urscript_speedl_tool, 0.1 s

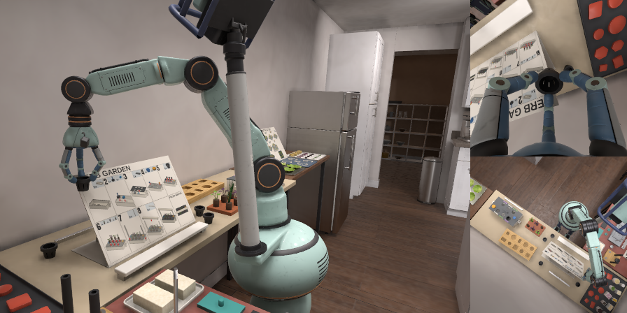R -443 244 861, -1 100 -1, -100 -1 -5, 42, tips 0 -28 146, 25 14 146, -26 15 146. Base. Camera 517, 1 19 98, 100 -3 0

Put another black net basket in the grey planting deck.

speedl(in_tool([-0.207, -0.192, -0.018, 0.01, -0.03, 0.04]), a=5)
rq_move(207)
set_thumb([0.000, 0.000, 0.000])
set_index([0.000, 0.000, 0.000])
set_middle([0.000, 0.000, 0.000])
set_base([0.000, 0.000, 0.00])
